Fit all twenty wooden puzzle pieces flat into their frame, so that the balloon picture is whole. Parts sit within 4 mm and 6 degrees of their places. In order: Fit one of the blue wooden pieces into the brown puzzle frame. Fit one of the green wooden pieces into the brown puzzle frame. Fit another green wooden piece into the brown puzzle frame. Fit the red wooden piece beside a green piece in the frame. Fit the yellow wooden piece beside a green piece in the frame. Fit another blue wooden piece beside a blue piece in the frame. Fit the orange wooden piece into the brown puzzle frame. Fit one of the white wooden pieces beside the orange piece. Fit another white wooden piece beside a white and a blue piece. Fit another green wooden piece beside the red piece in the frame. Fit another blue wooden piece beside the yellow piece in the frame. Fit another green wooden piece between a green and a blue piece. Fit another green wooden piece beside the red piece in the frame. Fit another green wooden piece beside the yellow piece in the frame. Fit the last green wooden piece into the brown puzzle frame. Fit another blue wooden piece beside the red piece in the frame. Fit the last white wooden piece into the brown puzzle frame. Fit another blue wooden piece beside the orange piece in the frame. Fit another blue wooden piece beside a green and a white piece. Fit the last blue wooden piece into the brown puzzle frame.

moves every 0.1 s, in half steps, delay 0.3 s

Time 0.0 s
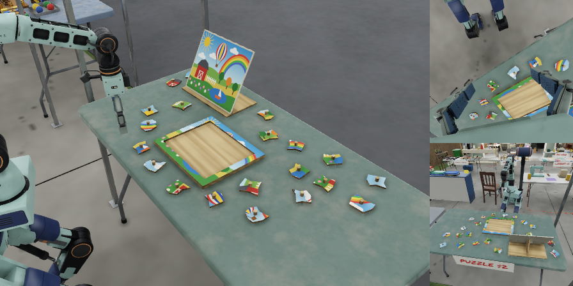C537 R414694534500600500468500595138e339599494

hold
R500494500
R500482500e500482500
R500466500e500464500
R500454500e500456500
R500450500e498458499
R500454500e498460499
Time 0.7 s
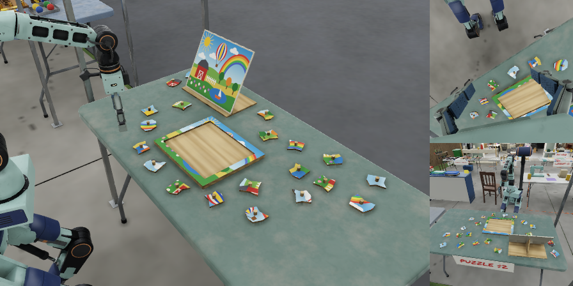C537 R414690534500600500468500595138e339595494

R500460500e500460500
R500462500e500458500
R500470500e503458502
R500486500e503474502
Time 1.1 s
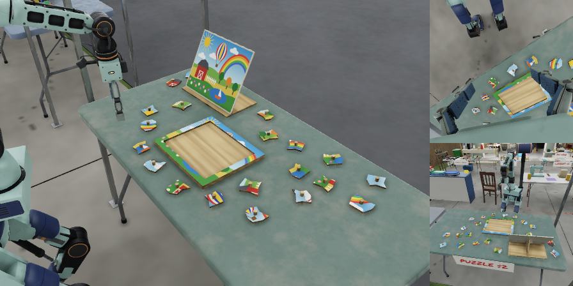C537 R414680534500600500468500595138e339586494

hold
hold
hold
hold
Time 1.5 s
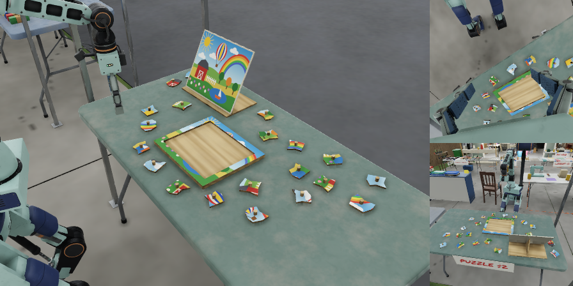C537 R414676534500600500468500595138e339580495

hold
B505499503
B514497508
B525494514
B535491519
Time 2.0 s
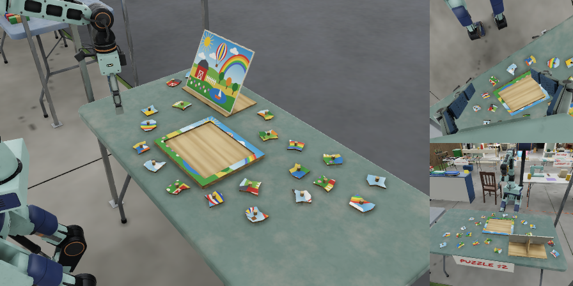C537 R414676534500600500468500595138e340580495

B545489524
B552488529
B559487533
R501500501 B562487534
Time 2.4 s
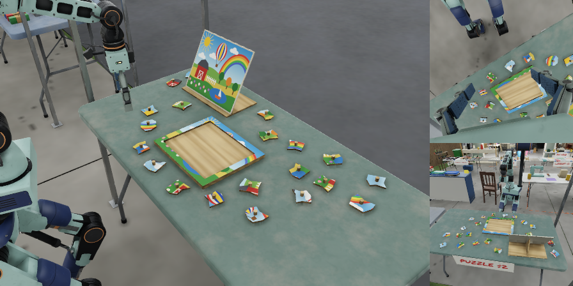C537 R423676540500600500464500593138e354580497

B564486535
B564486536
B563486536
B561487534
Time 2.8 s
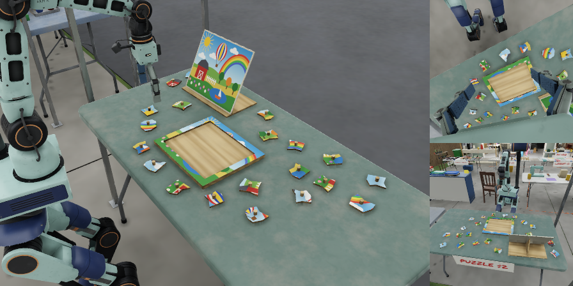C537 R444676553500600500455500589138e379580504

B554488530
B547489526
B539491522
B530493516
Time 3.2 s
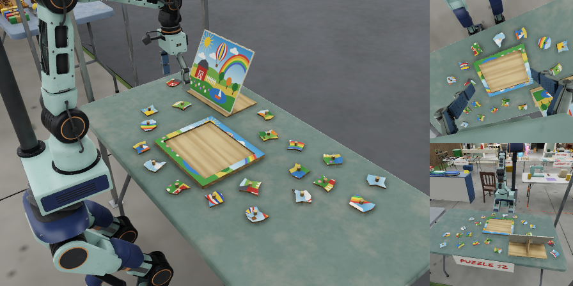C537 R464676570500600500446500584138e404580514

B520495511
hold
hold
hold
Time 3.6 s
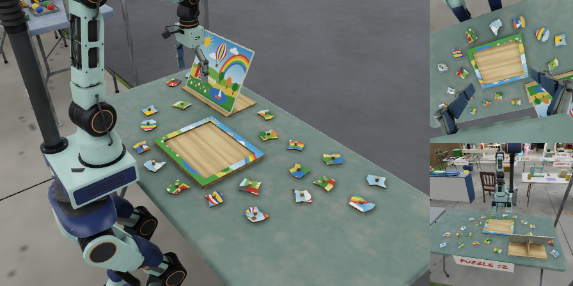C537 R474676580500600500441500581138e416580520

hold
hold
hold
R507502485500498500460
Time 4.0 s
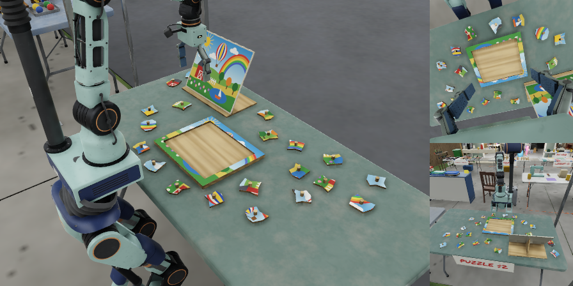C537 R474676581500600500441500580138e416580520

R517506471500498500460
R527510452500496500460
R535516434500494500460
R546520415500494500460
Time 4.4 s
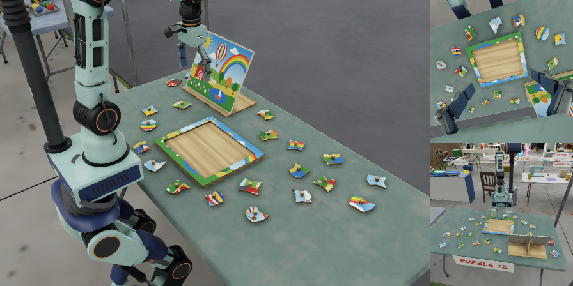C537 R475676579500600500440500580136e416580519

R554520402500494500460
R557522397500492500460
R558524394499490498460
R560524393499492498473
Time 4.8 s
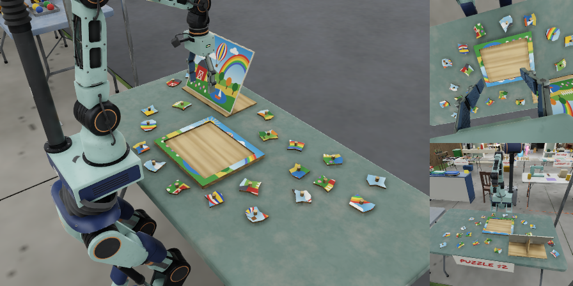C537 R484680563500600501437499577084e416580515

R560524393497492499500
R559522396497492499500
R558524394499492498500
R558524394499492498500
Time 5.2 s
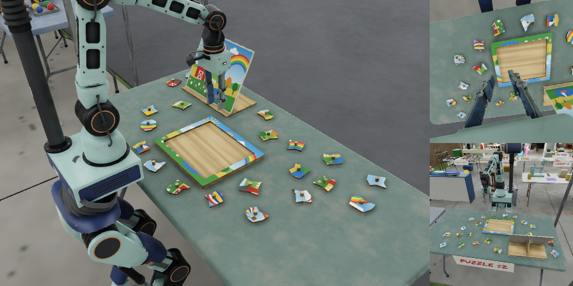C537 R496685540500600501432499573035e420580514

R558522394499492498500
R559524396499492498500
R558524394499490498500
R557522397499492498500
